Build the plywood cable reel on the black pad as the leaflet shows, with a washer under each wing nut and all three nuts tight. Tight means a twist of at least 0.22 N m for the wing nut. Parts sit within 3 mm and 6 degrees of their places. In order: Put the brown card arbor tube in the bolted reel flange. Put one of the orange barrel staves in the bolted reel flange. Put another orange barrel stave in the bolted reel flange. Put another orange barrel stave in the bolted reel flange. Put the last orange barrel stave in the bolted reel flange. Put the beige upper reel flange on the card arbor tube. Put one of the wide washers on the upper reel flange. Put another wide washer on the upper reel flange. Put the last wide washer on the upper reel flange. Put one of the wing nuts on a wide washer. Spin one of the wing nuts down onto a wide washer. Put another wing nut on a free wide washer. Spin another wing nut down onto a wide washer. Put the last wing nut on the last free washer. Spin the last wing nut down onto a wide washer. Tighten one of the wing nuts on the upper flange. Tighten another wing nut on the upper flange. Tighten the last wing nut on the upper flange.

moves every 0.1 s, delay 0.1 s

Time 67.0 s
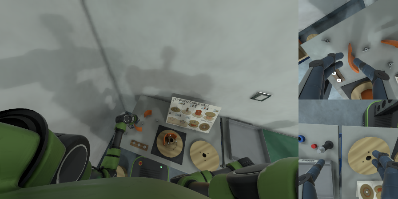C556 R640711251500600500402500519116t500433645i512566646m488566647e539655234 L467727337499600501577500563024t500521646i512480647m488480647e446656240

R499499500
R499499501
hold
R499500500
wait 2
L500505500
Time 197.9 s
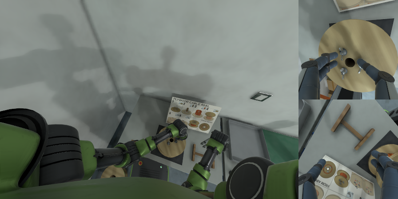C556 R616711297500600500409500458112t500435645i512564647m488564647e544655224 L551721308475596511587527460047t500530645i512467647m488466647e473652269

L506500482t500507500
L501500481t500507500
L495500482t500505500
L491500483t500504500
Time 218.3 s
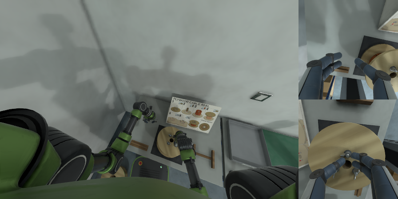C556 R554722300500600500486500401016t500483645i512516647m488517646e560648199 L501711338500600500598500478030t500524646i512477647m488477647e450657263

R500504500500517500500
R500502500500523500500
R500500501500527500500
R500500501500528500500
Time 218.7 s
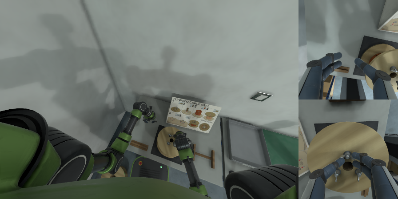C556 R554724300499600499469499405017t500483646i512517647m488517647e562649200 L501711338500600500598500478030t500524646i512477647m488477647e450657263

R500500501500528500500
R501500500500528499500
R501500501500528499500
R501501500500528499500
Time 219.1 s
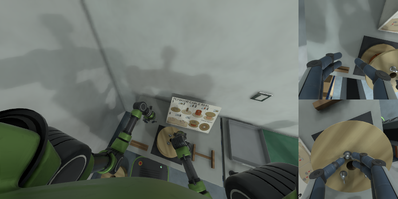C556 R554724301499600500438499421017t500483646i512517647m488517647e564651205 L501711338500600500598500478030t500524646i512477647m488477647e450657263

R501501500500528500500
R501501500500529500500
R501500500500529500500
R501500500500528500500i500499500
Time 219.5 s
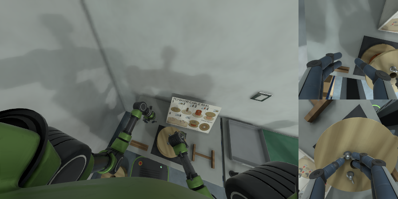C556 R555724301499600500419499441017t500483646i512517647m488517647e565652209 L501711338500600500598500478030t500524646i512477647m488477647e450657262

R501500500500528499500i500499499
R501500499499528499500t500499499
R501500499499528500500
R502500499500528500500
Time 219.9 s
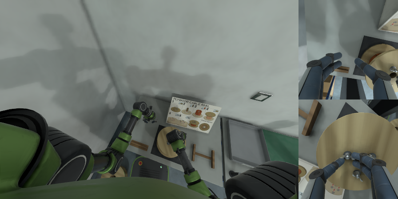C556 R555724301500600500405500469017t500482645i512516646m488517647e564654214 L501711338500600500598500478030t500524646i512477647m488477647e450657262

R502500499500528500500
R502500498502528501500t500501500i500499500m500498499
R502500498505528502500t500504499i500496499m500495498
R502500497507528502500
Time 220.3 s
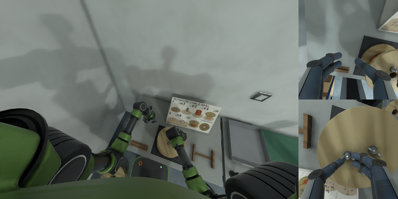C556 R556724301499600502400499500017t500483645i512516646m488516646e562655218 L501711338500600500598500478030t500524646i512477647m488477647e450657262

R501500497508529501500m500497499
R501500497509529501500
R501501497509529500500
R500501496509528500500
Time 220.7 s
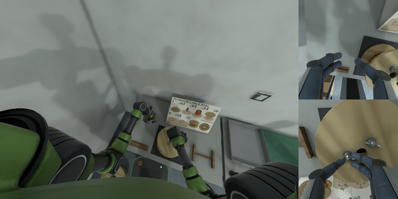C556 R556724301500599512406496534013t500484644i512516646m488513645e561655218 L501711338500600500598500478030t500524646i512477647m488477647e450657262

R500501496509527499500
R500501496508522499500
R499501497507517498500
R499501497507513498500i500497499
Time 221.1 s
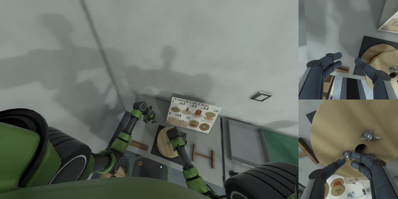C556 R556724301505598520417493555013t500484644i512516646m488513645e562655217 L501711338500600500598500478030t500524646i512477647m488477647e450657262

R499501497506511498500
R499501497506511498500
R499501498506510498500i500496499
R498501498506510498500
